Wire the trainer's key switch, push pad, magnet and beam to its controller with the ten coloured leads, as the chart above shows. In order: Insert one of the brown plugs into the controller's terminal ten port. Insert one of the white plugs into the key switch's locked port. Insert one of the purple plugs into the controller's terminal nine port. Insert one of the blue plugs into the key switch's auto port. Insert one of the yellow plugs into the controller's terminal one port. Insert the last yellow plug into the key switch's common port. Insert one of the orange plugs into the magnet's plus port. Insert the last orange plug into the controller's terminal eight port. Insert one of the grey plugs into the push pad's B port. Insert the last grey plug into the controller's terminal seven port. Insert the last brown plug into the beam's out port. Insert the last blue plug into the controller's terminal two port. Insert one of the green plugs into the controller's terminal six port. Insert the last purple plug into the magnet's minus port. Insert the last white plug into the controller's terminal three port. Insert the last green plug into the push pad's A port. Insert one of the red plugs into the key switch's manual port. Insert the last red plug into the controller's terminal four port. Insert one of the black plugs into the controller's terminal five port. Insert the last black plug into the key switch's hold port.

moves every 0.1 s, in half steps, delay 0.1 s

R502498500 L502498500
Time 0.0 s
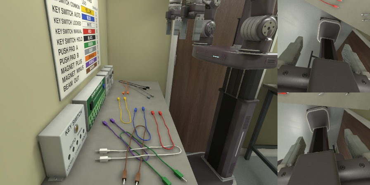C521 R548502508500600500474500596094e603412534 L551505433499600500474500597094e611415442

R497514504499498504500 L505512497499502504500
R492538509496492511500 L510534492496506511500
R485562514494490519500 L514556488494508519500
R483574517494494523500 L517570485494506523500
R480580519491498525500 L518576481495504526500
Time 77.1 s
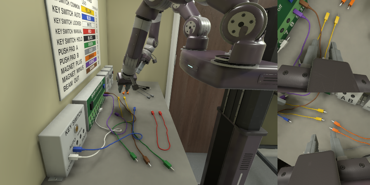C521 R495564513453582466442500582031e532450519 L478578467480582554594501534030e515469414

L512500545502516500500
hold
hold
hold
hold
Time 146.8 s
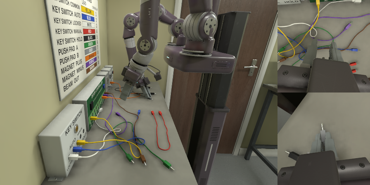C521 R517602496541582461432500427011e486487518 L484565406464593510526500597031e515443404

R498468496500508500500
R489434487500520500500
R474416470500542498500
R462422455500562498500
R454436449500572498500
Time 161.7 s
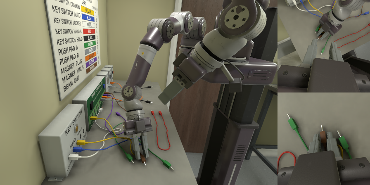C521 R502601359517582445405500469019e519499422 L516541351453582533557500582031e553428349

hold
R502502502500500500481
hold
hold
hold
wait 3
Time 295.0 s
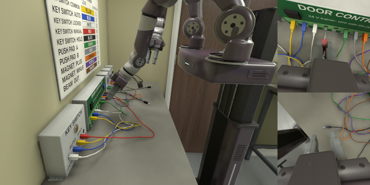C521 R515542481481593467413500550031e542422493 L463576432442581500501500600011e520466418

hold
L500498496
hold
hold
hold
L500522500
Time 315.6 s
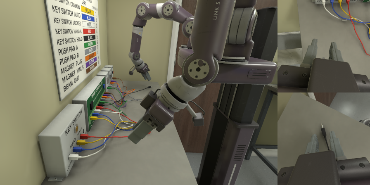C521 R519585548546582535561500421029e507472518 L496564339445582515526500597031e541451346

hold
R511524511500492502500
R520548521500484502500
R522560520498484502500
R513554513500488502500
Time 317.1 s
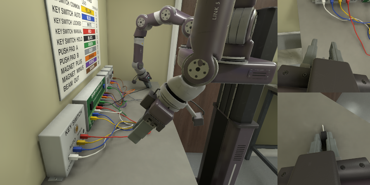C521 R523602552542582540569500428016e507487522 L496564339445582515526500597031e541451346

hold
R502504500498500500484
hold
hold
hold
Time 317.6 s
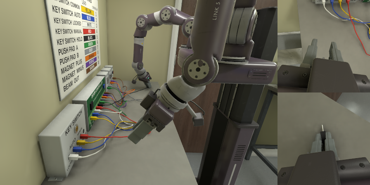C521 R522602552542582540569500428011e507487522 L496564339445582515526500597031e541451346

hold
hold
R501478492498496500500
R499452480498490500500
R493432462500480500500 L502498500
R492428444500472500500
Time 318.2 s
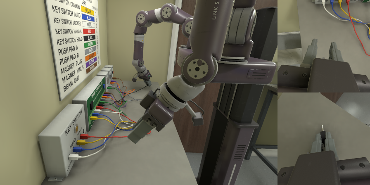C521 R522596549539582542573500431011e507482520 L496564340445582515526500597031e541451346

R488434425500468500500
R483446413500466498500
R479458405500466498500
R477466401500466500500
R474472400500468500500
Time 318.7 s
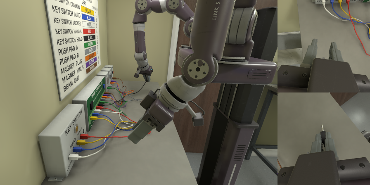C521 R517581527525582552590501456011e504467499 L496564339445582515526500597031e541451346

R474478398498468500500
R476482397498468498500
R476482395498468498500
R476484397500466500500
R476486395500464500500
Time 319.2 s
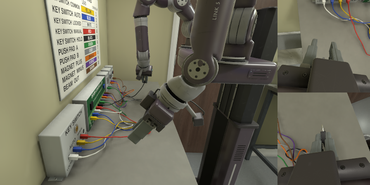C521 R509575497507582558599500488011e507460463 L496564339445582515526500597031e541451346

R478488395498464500500
R478490395498462500500
R478492395498458498500
R474492392498452498500
R470494390498446500500
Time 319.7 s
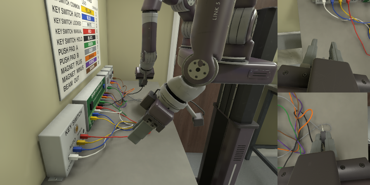C521 R503573471488582557598500520011e515458444 L496564339445582515526500597031e541451346

R468494390498440500500
R464496390498432500500
R460498393498428498500
R458498397498426498500
R456498399498426500500
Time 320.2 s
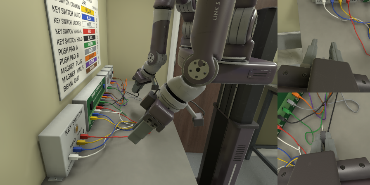C521 R494572443460582541570499571011e527458430 L496564339445582515526500597031e541450346

R459500409496432500500
R464500420496440500500
R471498436498450500500
R480498451498462500500
R490498473498478500500
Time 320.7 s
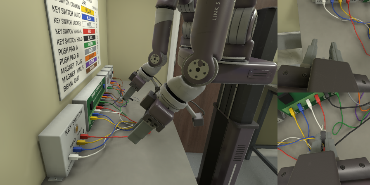C521 R484572422444582514524499597011e529459428 L496564339445582515526500597031e541450346

hold
hold
hold
hold
hold
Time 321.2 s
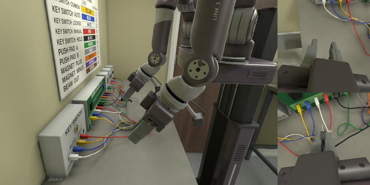C521 R483572420443582510518500598011e529459428 L496564339445582515526500597031e541450346

hold
R500498504
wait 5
R497500482498498500500
R491500465500494500500
R486500453500494500500
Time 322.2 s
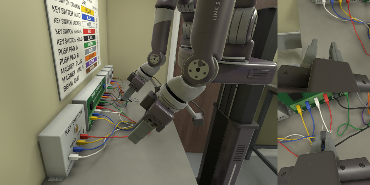C521 R482572419443582510517500599011e529459428 L496564339445582515526500597031e541450346

R484500451498494500500
R484500453498494500500
R484498453498492500500
R484498453500492500500
R485500455500494502500
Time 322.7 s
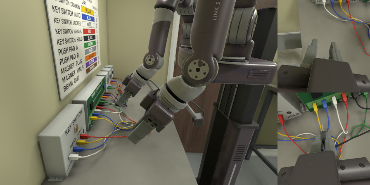C521 R478573406443582507511500599011e529463424 L496564339445582515526500597031e541450346

R490500473
R497496490498498500500
R502496500
hold
hold
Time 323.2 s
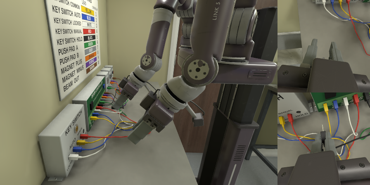C521 R475573400443582505508500600011e528465422 L496564339445582515526500597031e541450346

hold
hold
R493500482500498500500
R485500463500496500500
R480500453498494500500
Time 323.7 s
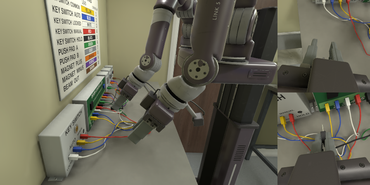C521 R473573396443582505507499600011e528467421 L496564339445582515526500597031e541450346

R478500451498494502500
R475500456498494502500
R473500460498494500500
R469502466498494500500
R468502474
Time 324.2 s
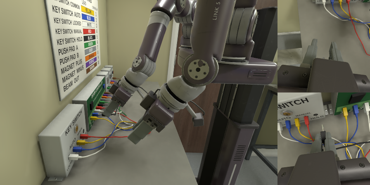C521 R466574384442582501502500600011e526474419 L496564339445582515526500597031e541450346

R479500488
R494498496
hold
hold
hold
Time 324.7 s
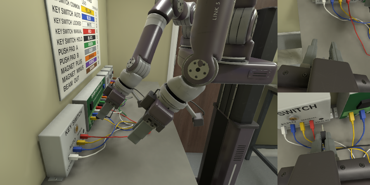C521 R463574383442581500501500600011e525476419 L496564339445582515526500597031e541450346

hold
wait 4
R496522500
R492546499500498502500
R486560497
R480556496
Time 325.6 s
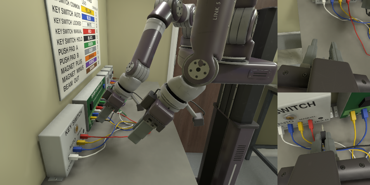C521 R462580382442581501501500600011e524484418 L496564339445582515526500597031e541450346

R476544498
R472526498
R476514500
R480506501
R482500501
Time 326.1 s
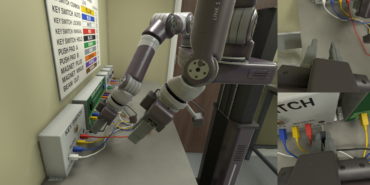C521 R455589382441581500500500600011e521495419 L496564339445582515526500597031e541450346

R484498501
R486498501
hold
hold
hold
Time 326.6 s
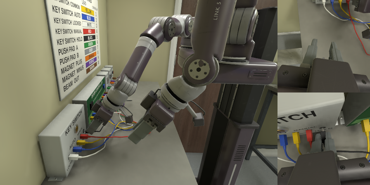C521 R452590382441581500500500600011e520497420 L496564339445582515526500597031e541450346

hold
R496498500
R490498501
R488498501
R486498501
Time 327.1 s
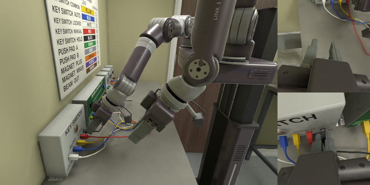C521 R451589382442581500500500600011e520498420 L496564339445582515526500597031e541450346

R484498501
R484498501
R482498501
R484498501
R484498501
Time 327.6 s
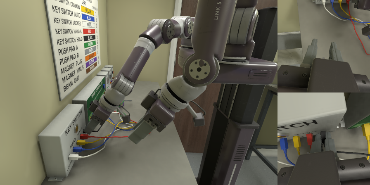C521 R450589382442581500500500600011e519499421 L496564339445582515526500597031e541450346

R482498499
R480498499
hold
hold
R488498501
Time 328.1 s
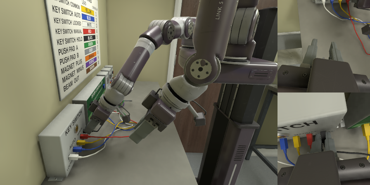C521 R450589382442582501500499600011e519500421 L497563339444582515526500597031e541450346

R498498500498500504510
R500498500
hold
hold
hold
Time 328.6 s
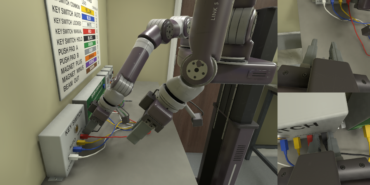C521 R449590381441581500500500600021e519499421 L495564339445582515526500597031e540450346

hold
hold
hold
R514480503
R531460506 L500496506
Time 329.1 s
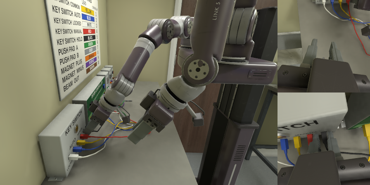C521 R450589381441581500500500600021e519499421 L496564339445582515526500597031e541450346

R548440519 L498486528500498500500
R559430540500500500503 L492476557500496500500
R552426572500498500500 L486464583498496500500
R538432601500496500500 L483458600498496500500
R525442616 L480456606500496500500
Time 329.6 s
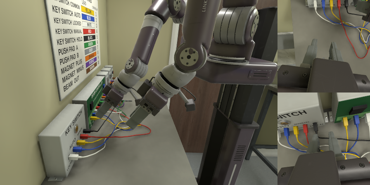C521 R461573391440580499499501600024e523474422 L493559352445582513523501597031e540446356

R515450621500498498500 L478456606500496502500
R507456624502496498500 L478456606500496502500e508464578
R505460626502496498503 L480456606502496500500
R507462626 L481458598502496500500
R513462625500498498503 L484464583
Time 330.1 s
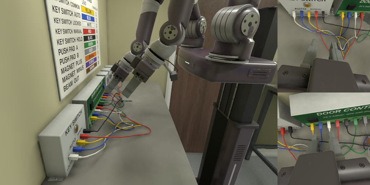C521 R464562423441581496494501600027e521454439 L487547380444582510518500598031e543436378

R523462627500496498500 L492476553500500502500
R529464624 L498490522
R535464622502498500500 L500498504
R539464619502496500500
R543466619500496498500
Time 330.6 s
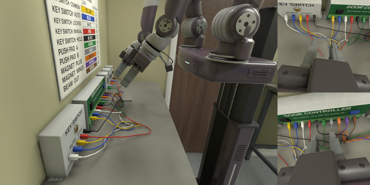C521 R472551458442581494490501600028e526439467 L485544389443582510518500598031e547434385

R545466619
R549466617500498500500
R553464614500496500503
R555464612
R555466614502498498500
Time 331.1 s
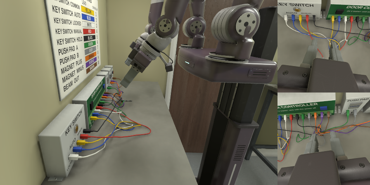C521 R485542489442581491487501599031e537430489 L485544389443582510518500598031e547434385

R555466612502498498500
R557466612500498500500
R556468610500498500500
R558470608500496498500
R551472592
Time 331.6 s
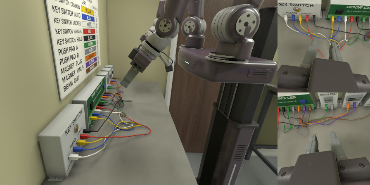C521 R498535515443581490484501599031e547424503 L485544389443582510518500598031e547434385

R544478575
R525488544502500500500e517496511 Le454482497
Re512502497
R500498500
hold
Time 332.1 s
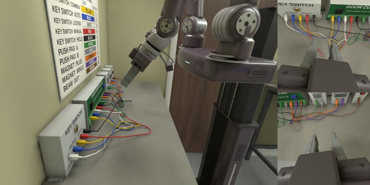C521 R505531528443582489483501599031e554422510 L485544389443582510518500598031e542432385

hold
hold
hold
hold
R500500496
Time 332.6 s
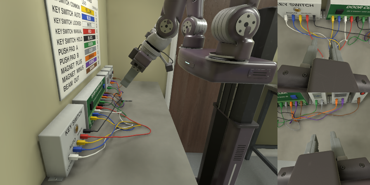C521 R505531528443582490483501599031e554422509 L486544389443582510518500598031e542432385

hold
R502498498
hold
hold
L490512523500498500497
L478528548500496500500
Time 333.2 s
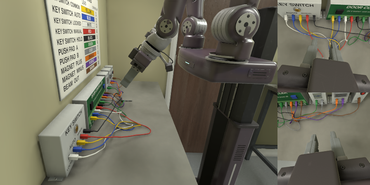C521 R505531528443582490483501599031e554422509 L486544389443582510518500598031e542432385

L467542569500494500500
L460548581500494500497e446546562
L457552589500494500500e441548573
L457552593500492502500
L459552593500492502500
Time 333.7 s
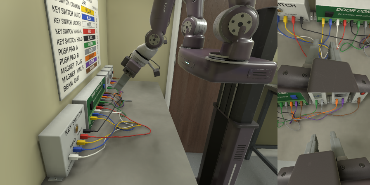C521 R505531528443582490483500599031e554422509 L476555407443582507512500599025e530442398

L459552591500494502500
L457552591500494500500
L457550591500494500497
L457552591502494502500
L459550589502494502500
